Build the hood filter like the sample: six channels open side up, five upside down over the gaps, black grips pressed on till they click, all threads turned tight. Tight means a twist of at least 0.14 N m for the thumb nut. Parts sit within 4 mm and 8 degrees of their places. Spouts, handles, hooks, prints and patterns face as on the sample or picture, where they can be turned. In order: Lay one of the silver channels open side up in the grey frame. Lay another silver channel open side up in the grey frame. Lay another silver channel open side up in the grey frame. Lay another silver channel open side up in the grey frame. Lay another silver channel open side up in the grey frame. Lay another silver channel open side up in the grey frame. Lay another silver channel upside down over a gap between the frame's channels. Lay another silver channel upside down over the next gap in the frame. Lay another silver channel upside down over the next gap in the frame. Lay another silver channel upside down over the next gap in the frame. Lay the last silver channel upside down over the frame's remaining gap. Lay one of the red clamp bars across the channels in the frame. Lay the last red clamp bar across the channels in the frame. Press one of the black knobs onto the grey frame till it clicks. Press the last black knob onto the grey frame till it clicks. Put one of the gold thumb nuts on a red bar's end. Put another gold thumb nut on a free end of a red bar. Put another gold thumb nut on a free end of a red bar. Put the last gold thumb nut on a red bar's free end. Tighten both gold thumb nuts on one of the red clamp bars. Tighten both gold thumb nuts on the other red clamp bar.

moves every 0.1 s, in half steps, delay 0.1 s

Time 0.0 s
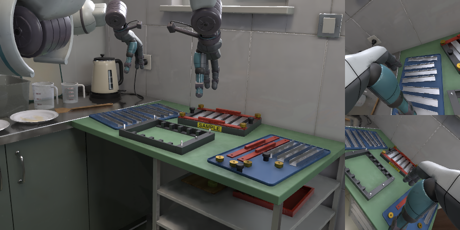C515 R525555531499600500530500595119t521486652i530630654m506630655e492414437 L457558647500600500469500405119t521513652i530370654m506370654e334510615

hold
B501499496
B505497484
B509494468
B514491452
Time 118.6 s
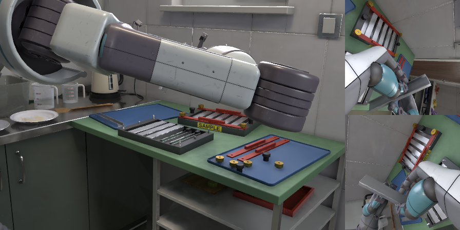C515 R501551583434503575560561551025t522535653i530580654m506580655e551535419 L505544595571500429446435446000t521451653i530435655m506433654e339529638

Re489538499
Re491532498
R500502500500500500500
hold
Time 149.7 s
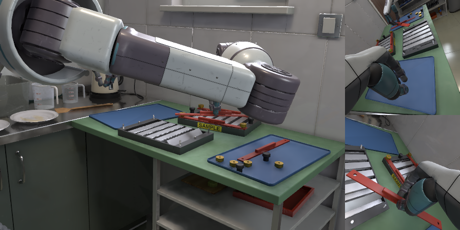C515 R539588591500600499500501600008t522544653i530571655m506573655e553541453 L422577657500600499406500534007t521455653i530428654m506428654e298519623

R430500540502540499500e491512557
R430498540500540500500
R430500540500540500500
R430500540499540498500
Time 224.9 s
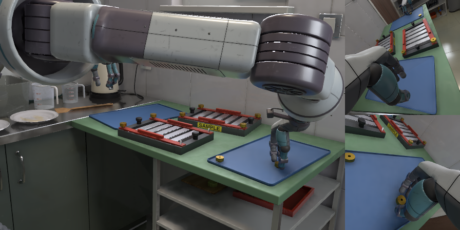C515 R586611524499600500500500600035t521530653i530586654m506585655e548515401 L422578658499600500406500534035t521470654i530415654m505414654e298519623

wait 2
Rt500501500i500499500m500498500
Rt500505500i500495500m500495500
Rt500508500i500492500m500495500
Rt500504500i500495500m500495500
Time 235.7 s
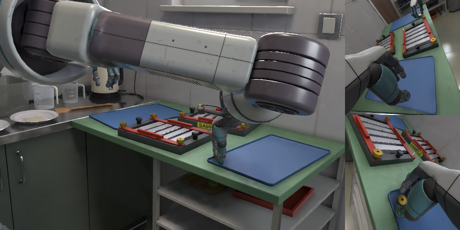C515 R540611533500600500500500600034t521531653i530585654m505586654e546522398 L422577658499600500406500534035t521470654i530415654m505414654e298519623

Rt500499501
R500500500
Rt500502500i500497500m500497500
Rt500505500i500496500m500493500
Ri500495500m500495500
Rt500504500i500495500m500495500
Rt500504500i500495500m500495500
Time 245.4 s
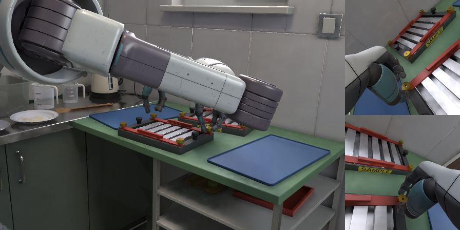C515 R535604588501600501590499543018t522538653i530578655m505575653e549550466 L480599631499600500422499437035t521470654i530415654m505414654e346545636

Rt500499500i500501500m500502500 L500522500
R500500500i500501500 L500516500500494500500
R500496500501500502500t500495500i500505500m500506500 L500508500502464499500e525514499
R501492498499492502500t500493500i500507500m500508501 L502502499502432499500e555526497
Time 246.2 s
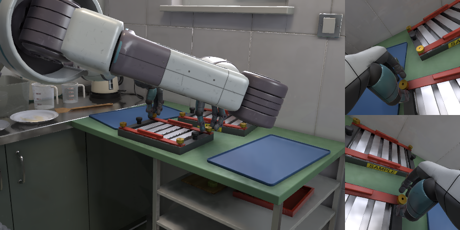C515 R535603588500600499575500566035t521530653i530586655m505584654e551546459 L480603631501600499466499406035t521470654i530415654m505414654e358553634

R502496501503414503500 L500500500501428504500e581530484
R501498504503430503500e511464472 L502500499501444502500e566510490
R501498502502442501500e511458489 L502500499501454502500e555460512
R500498500501448502500 L502500499501458502500e554414529
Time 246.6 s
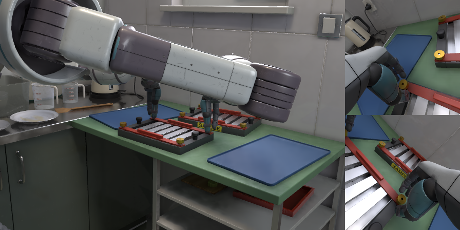C515 R535603587500600499524501597035t521530653i530586655m506585654e554539450 L481603631501600500515500401035t521470654i530415654m505414654e373559631

R502498499501446502500 L501496502501462502500e547404528
R504500501501440502500 L499498502501476502500
R503498503502434501500 Le512478505
R501500502501432502500 L498502501
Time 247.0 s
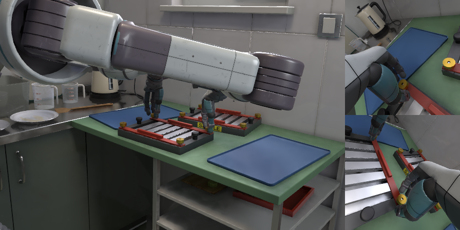C515 R535603587501600500485500599035t521530653i530586655m506585654e555534450 L481603631500600501539501408035t521470654i530415654m505414654e381545635

R499498502501428502500e497506540
R501498502499424502500
R501498504500420500500e492508569
R499502502498408501500
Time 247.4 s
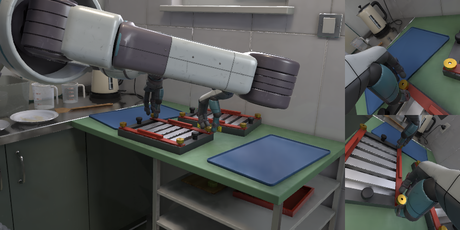C515 R536603587500600501440500580035t521530653i530586655m506585654e554535457 L481603631500600501539501408035t521470654i530415654m505414654e382544635

R499500504498398501500
R497500505498390501500e476500621
R497498505498386499500
R497498503498384499500e465480626
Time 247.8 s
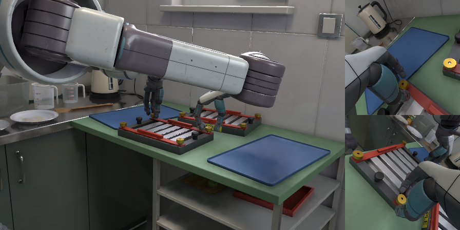C515 R536604588499600501403499525035t521530653i530586655m506585654e551537475 L481603631500600500539501408035t521470654i530415654m505414654e382544635

R496498501498384499500
R498498501497384497500e463468604
R497500503497386497500e467436598
R499496502497386497500e474414584
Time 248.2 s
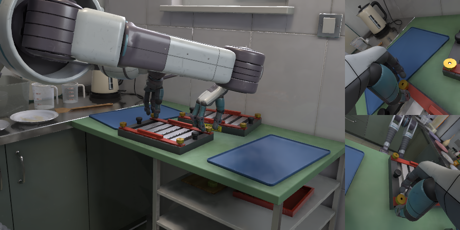C515 R535604588499600502415500448035t521530653i530586655m506586654e544534497 L481603631500600500539500408035t521470654i530415654m505414654e382544635

R500496500497390497500e477410567
R499498498497424497500
R500496500497466497500
hold
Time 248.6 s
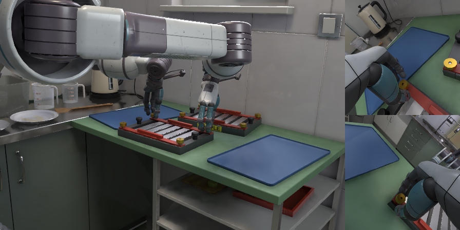C515 R535603588499600501468500405035t521530653i530586655m506586654e540519510 L480603631500600500539500408035t521470654i530415654m505414654e382544635

hold
hold
R500502500t500503500i499496500m500498500 Lt500495500i500503500m500503500e502492501
R501502498t500506500i499493500m500494500 L501502502t500493500i500506500m500507500
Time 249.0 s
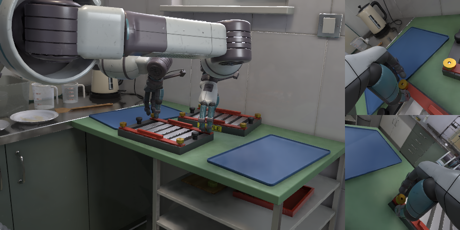C515 R535603588499600500471500404035t521530653i530586655m506586654e540518510 L481603631500600500539500408035t521470654i530415654m505414654e382544635

R503502497t500505500i500495500m500491500 Li500504500m500505500e501486504
Rt500504500i500494500m500496500 Lt500494500i500505500m500505500
Rt500503500i500499500m500496500 Lt500496500i500505500m500505500
Rt500503500 Lt500499499i500502500m500501500
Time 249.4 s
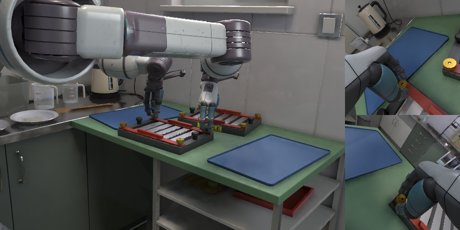C515 R535604588500600500471500404024t521535653i530581655m506578654e540519510 L481603631500600501539501408023t521464654i530420655m506420654e382542636

Rt500499500i500497499m499500500 Lt501489497i499505498m500502499
R500500500500506500500t501512497i500489497m500497499 L500500500500508500500t502479493i499511496m501504497
R500500500500538500500t502524492i500481494m500493497e506504490 L500500500500538500500t503477492i499512495m501506497e471468514
R502500499500572500500t503529490i499480493m501492496 L498500501500572500500t503476492i500515495m501507497
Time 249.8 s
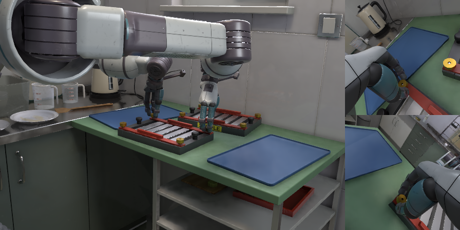C515 R535604588500600500470500405021t521536653i530579655m506577654e540519510 L481603631500600500538500407018t521461653i530422654m506422654e382542636

R502498499500596500500t503520493i499485495m500496498e521520457 L496498499500596500500t503476492i500516495
R502498499500606500500t503518495 L496498499500608500500t502474491i499519494m500508497
R502498499502612501500t504520494i499484495m500495499e538514419 L498498499499612498500i499518494
R501498498502614501500t504522493i499482494 L498500499498612499500t502475491i499517494
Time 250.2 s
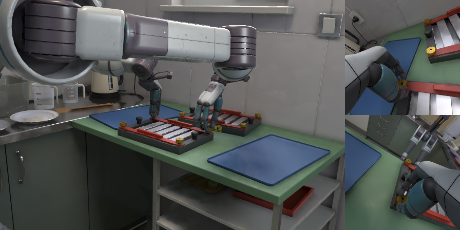C515 R536604588501600499422500437018t520539652i530578654m506575653e543522503 L481604632499600501480500402017t522459653i531422654m506423653e367534640

R503498497502608501500t504524492m501494498e541504395 L496498501498606499500t502477492i499516495m501507498
R501500498502598501500t504522493m501495498 L496498501498600499500t501478493
R502498499502590501500t503520494i500484495m501496498e531496402 L498500501497590497500
R501498498502580501500t503519494i500485495 L498500501497580497500t501480493i500515495m500506497
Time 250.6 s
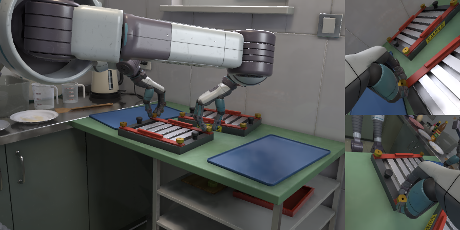C515 R536604588501600499400501506017t521539653i530578655m506575653e551523485 L480604631498600501419499441017t522459653i530421654m506423654e349527640

R503498497502572501500t503518495e521488417 L499500502498570499500t501481494i500514496m500506498
R501498498504566501500m500496499 L499500502498566499500t501482494i500512496m500505498
R501498498504564501500t503517495i499486496e513478436 L501500502498564499500
R501498498502564501500m500497499 L501500502498564499500t501484495
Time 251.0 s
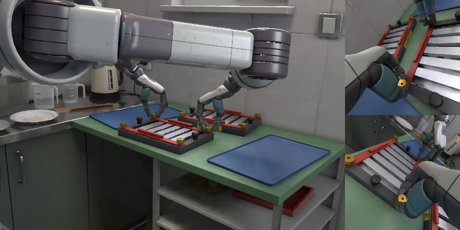C515 R536604588500600499416501555018t521539653i531578655m506575653e555522469 L480604631499600501401499488017t522460653i530422654m506423654e344523640

R502498499502564499500 L501500502498564501500
R499500498502560499500t502515496i498487496e507460459 L501500502498560501500
R499500498502554499500 L501498502498554501500e523528500
R499500498502550499500t502514496e503438487 L501498502498550501500
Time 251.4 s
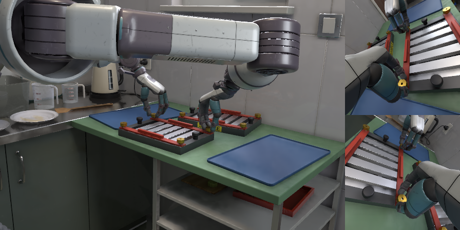C515 R536604587500600499447500585018t521539653i531578655m506575654e557515460 L480604631499600500405499531017t522460653i530422654m506423654e347523641

R502500499502548499500m500498499 L500500500498548501500
R501498498500546500500i500488496e497430505 L500498500500546500500
R499500498500544500500e496436514 L500498500500544500500
R499500498499544498500 L500498500501544502500
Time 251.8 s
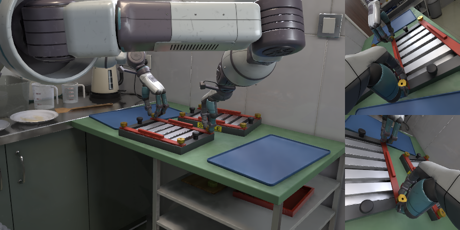C515 R536604587499600500478500598018t521538653i530578655m506575654e557503459 L480604632500600500421500561017t522460653i530422654m505423654e353528640

R498500499499544498500 L500500500501544502500
R499498498500544500500t503516495i499487496m500497499 L500498500501546502500
R499500498500546500500 L502498499501544502500
R499500498500552500500e502528499 L502500499501550502500
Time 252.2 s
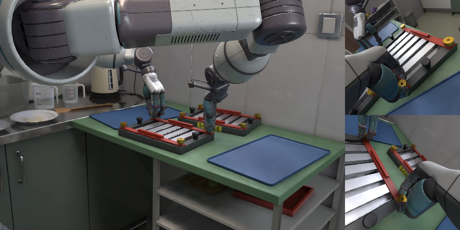C515 R535604587499600500508501600018t521539653i530578655m506575654e557499460 L480604632500600500444500583017t522460653i530422654m505423654e360531640

R500500500499566498500 L501500502501564502500
R498500501499578498500t502516495i499485495 L501498502501580502500e587496492
R498500501500592500500i499485496 L502500501501592502500
R498500501500604500500e490526575 L502500499502602501500e604486485
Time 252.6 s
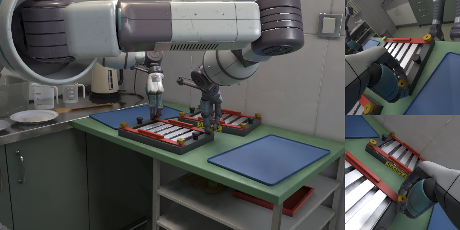C515 R535604587499600500550501587018t522539653i530578655m505575653e557506461 L480604632500600500484500599017t521460653i530422654m505423654e373532640

R498500501499612498500 L501500498502610501500
R496500501497612497500i499486496e476524608 L500498500502612501500t500483495e597478483
R496500501498612499500 L502500499503612503500e587448484
R496500501498612499500t502515496i499488496 L502498499503610503500e575424487
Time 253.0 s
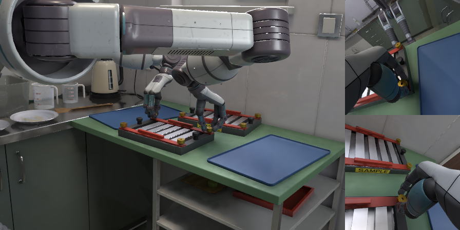C515 R535604587499600501595501530018t522538653i530578655m505574653e554512477 L480604632501600499554500584017t521460653i530422654m505423654e392530637

R496500501496582499500t502514496m501498499 L500498500503582503500e554436491
R496500501496540499500 L499498498503540503500
L498498501
L498498501502500499500
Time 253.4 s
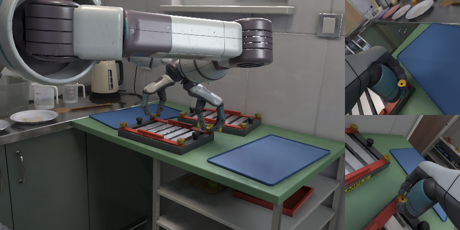C515 R535604587500600501597500475018t521538653i530578655m506575653e549517491 L481604632499600500591501542017t520460653i530422654m505423654e403519635

hold
Rt502516496
Rt501510497i500492497m500498499 Lt501489497i500507498m500504499
Rt500502500i500498500m500499500 Lt500497500i500502500m500501500
Rt500499500i500501500m500501500 Lt500501500i500499500m500499500
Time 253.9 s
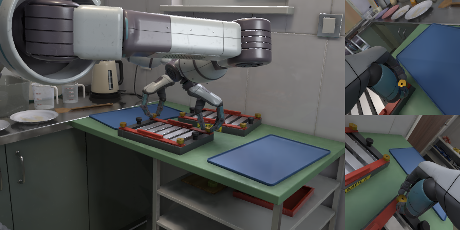C515 R535604587500600500597500475018t521538653i530578655m506575653e549517492 L480604632499600501591501542018t520460653i531422654m505422654e403519635

hold
Rt500499500i500501500m500502500 Lt500501499i500499499m500499499
Li500499500m500499500
R499500498500486500500t500496500i500503500m500504500 L500500500500486500500t500503500i500496500m500496500
R501500498500448500500t500492500i499508499m500509500e517478456 L499500498500448500500t500508500i499492500m500493500e481510505
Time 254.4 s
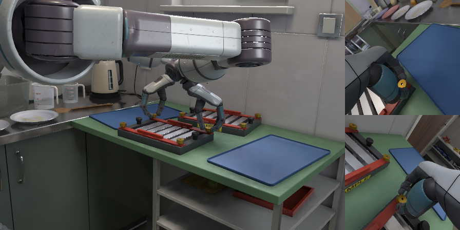C515 R535604587500600500597500475023t521536653i530580655m506577654e549517492 L480603632499600501590500543022t520463653i531419654m505420654e403519635

R503500495500412500500t500494500 L499500496500412500500t501507500i499494500
R501498496501392502500t500497500i500504500e531462402 L498498499500392500500t501505500m500497500e436518518
R499500496501388502500i501500500m500502501 L496500499499388498500i500500501
R501498498502386501500i500498500e522470394 L496500501499386498500i500501500e403510523
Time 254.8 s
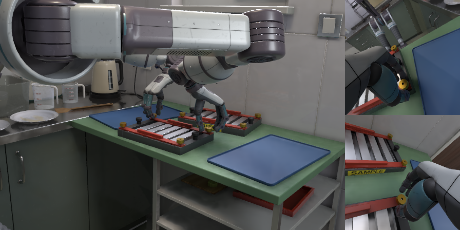C515 R535604587500600499594501534037t521530653i530587655m506586654e553512480 L480604632498600501551500586035t521469653i530413654m505414654e396522637

R501498498502390501500 L499500502497390497500
R502496499502398501500e509470423 L498498501497400497500i500501500e397500516
R502500499503408503500 L498500499497408497500
R502500501503422503500e501464473 L500498500499422496500
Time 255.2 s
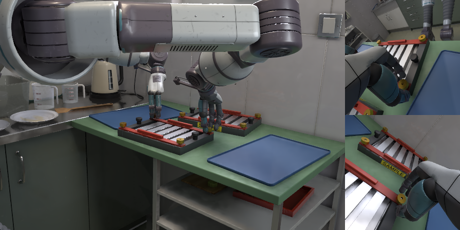C515 R535604587501600499547501588036t521530653i530586655m506586655e557506463 L480604631498600501481499598035t521470653i530414654m505414654e377523641

R502500501501440504500 L498500501499440496500
R501498502501452502500e495450512 L500498500499452496500
R500502500501458502500 L498502501499458498500
R502498501501460502500e493456519 L498500501499458498500e459488501
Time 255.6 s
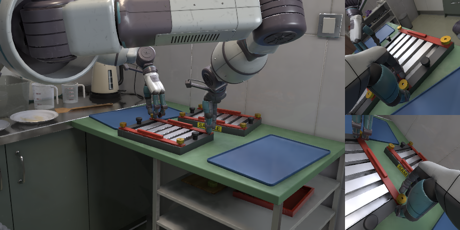C515 R535604586500600499508501600036t521530653i529586655m506586655e557498460 L480604631498600500442499582035t521470653i530414655m505414654e363522642

R502498501501460502500 L500498500499458498500
R503498503501460502500e503526497 L499498498499458498500
R500502500501458502500 L499502498499460498500
R502502499500458500500 L500500500499460498500e471480500
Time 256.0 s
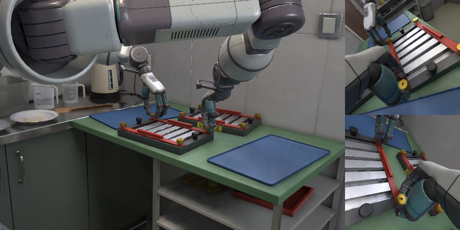C515 R535604587500600500480500598036t521530653i529586655m506586655e556495462 L480604631499600500421499562035t521470653i530414655m505414654e356520642

R502498501500458500500 L502496499499458498500
R498500501500458500500 L498500501500458500500
R498502501501452502500 L498504499500454500500
R501498502500448500500 L499500498502448499500
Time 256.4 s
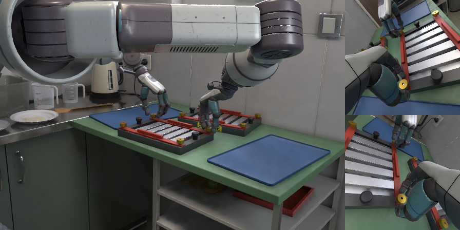C515 R536604587500600500452500588036t521530653i529586655m506586655e557507460 L480604631499600500407499537035t521470653i530414655m505414654e351516642

R501500502500444500500e495538533 L499498498502446499500
R501500502500444500500 L499500498500444500500e481506497
R501500502500442500500 L499500498500442500500e478536496
R499502502498438501500 L498504499500438500500
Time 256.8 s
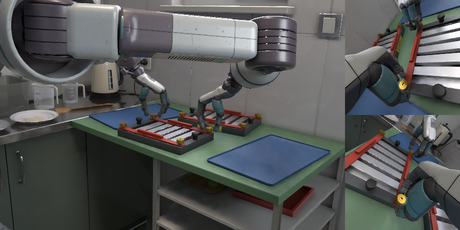C515 R536603587499600501423499563036t521530653i529586655m506586655e556515465 L480604631499600500400499499035t521470653i530414655m505414654e347512641

R501502502498436499500 L501500502501436498500
R501502502498432499500e483510571 L502500501502430499500
R501502502499422498500 L502500499500422500500e532524502
R501500502499414498500 L502500499500414500500
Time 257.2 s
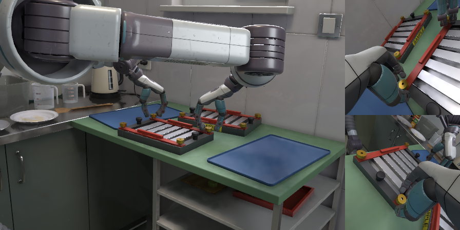C515 R536603587499600501402499522036t521530653i529586655m506586655e554520477 L480604631499600500411499455035t521470653i530414655m505414654e346520641

R499502502497404497500e464498601 L502500499502402499500
R499502502497394497500 L500502500502394501500
R499500502497388497500e456484604 L502500499503388503500e612532498
R500500500497388497500 L502502499501386504500
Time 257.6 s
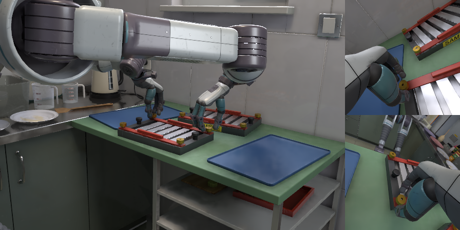C515 R535604588498600502411499455036t521530653i529586655m506586655e547521495 L480603631501600499460500409035t521470653i530414655m505414654e357526641

R500500500498388494500e464472572 L503500497501386504500e620536485
R500500500498392494500 L499502496501392504500e614518483
R500498500498426494500 L499498496502428506500e582494489
R502498499497466497500 L499498498502468506500
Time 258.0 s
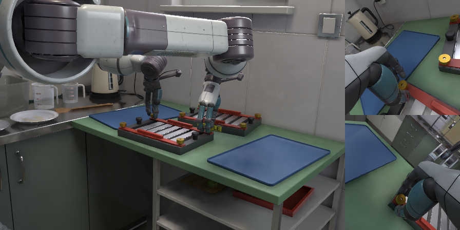C515 R535604588498600501465500406036t521530653i529586655m506586655e541517509 L481603631502600501533500406035t521470653i530414655m505414654e379532639

hold
hold
hold
Rt500503500i500497500m500496500 L498502499t500498500i500503500m501502500e502490501
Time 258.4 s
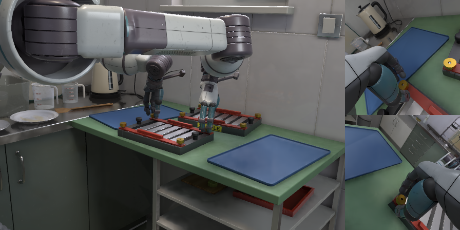C515 R535604587499600500472499404036t521530653i529586655m506586655e540516511 L481603631500600501539501408035t521470653i530414655m505414654e384531638

R501502502501502498500t500506500i500494500m500495500 Lt500494500i500505500m501506500e502484501
Rt500509500i500495500m500494500 L499502498t500491500i500505500m500509500
R500500500t500504500i500495500m500494500 Lt500497500i500505500m500504500
Rt500503500i501500500m500494500 Lt500497500i500505500m500504500
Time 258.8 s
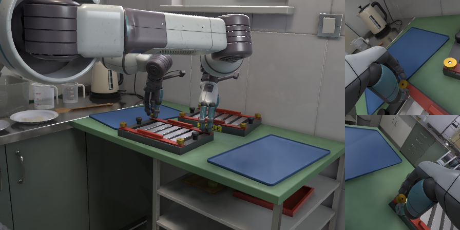C515 R535604588500600500471500404024t521536653i529581655m506581655e540515511 L480603631500600501539501408023t521464653i530419655m506421654e385529639

Rt501504499i500496499m500498499 Lt501497499i500504499m500501500
Rt502518494i500488496m500496497 Lt502485496i500510497m500505499
R500500500500506500500t503530489i499479493m500493496 L500500500498508501500t502484495i500511496m500504498
R500500500500542500500t503531488i499478492m500492496 L500500500498544501500t501487496i500509497e463478510
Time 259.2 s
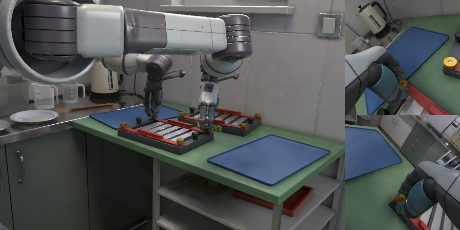C515 R535604588500600500471500404019t521539652i530580654m506576653e540515511 L480604631500600501539501408018t522462652i530422654m506424654e385529639

R500498500500582500500t504531488i499477492m501492497 L498500501500582500500t501485496i499511497m500504499
R500498500501606502500e526524451 L496498501499606498500t501483495i499513496m500505498e399458518
R502498499501612502500t505529489 L498498499499612498500t502479494i499516495m500506498
R502498499502612501500t505527490i500478493m500494498e541510416 L498500499499614498500t502476492i500517494m501507497e384466508
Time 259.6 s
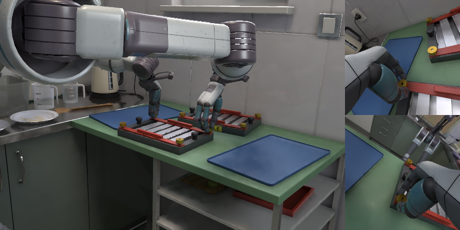C515 R535604588500600499425500434017t520540652i529580654m506575653e542519506 L480604631499600500484500401017t521461652i530422654m505425654e373523641

R502500499502610501500t505526491i500480493 L498500499499612498500t503475491i500519494
R502498499502604501500t505524492i499481494m500495499e540500397 L498498501498604499500t503474491m501508497e406470499
R502500499502596501500t504522493i499483495m500496499 L498500501497596497500t503475492i499518494
R502498499502584501500t504521493i499484495m501497499e530492406 L499500502497586497500t503477492i499517494m500507497e453468495
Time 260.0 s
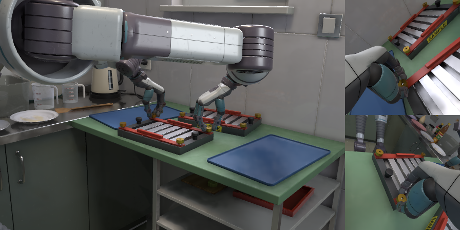C515 R536604588501600499400501503017t521540652i530579655m506574653e550521489 L480604631498600501421499438016t521460652i531422654m506425654e354517642

R501500498502572501500t503519494i499485495m500498499 L499500502498574499500t503478493i499515495
R499500498504564501500t503517495i499486496e517486429 L501500502498564499500t503480494i499514496m501506498
R499500498504560501500t503516495m500498499 L501500502498558499500t502482495i499513496m501505498
R499498498502556501500 L501500502498556499500t502483495i499512496
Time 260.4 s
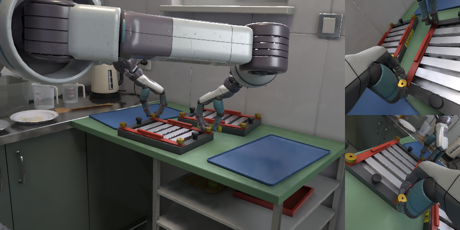C515 R536604587500600499414500550017t521539652i530580655m505574653e555519473 L480604631499600501401499484017t521461653i531422655m506425654e347511641

R499500498502554501500e510474454 L501500502498554501500t502484495i499511496m500504498
R500500500502554499500 L501500502498554501500t502485495
R500500500502554499500 L501500502498554501500e521508502
R499500498502550499500 L501500502500552500500t502484495
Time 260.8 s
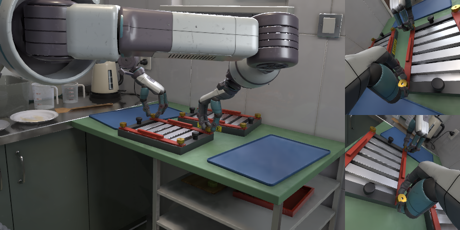C515 R536604587499600499439500579017t521539652i530580655m506575653e557514463 L479604631499600500402499522017t521461653i530422654m506425653e349509642

R499500498500546500500 L502500501500548500500t502481494i499513496m501505498
R499500498499544498500e499444498 L502500499500544500500t502480493i499515495m501506498e521526500
R500500500499544498500 L500498500498544501500t502478493i499516495m501507498
R500500500500542500500t504517495i499485495 L500498500500544500500
